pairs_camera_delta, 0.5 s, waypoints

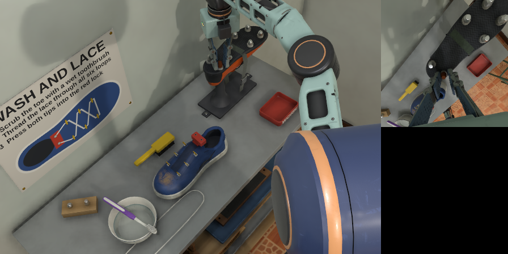R 89 -195 1298, 7 61 79, 96 -24 11, 21. Base. Camera 1132, -7 -61 -79

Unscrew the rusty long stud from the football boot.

position x=-1 y=+0 z=+0 rotation rx=+3.6 ry=+32.0 rz=+41.6 grip=+4 | base forward=+0 left=+0 turn_left=+0.0
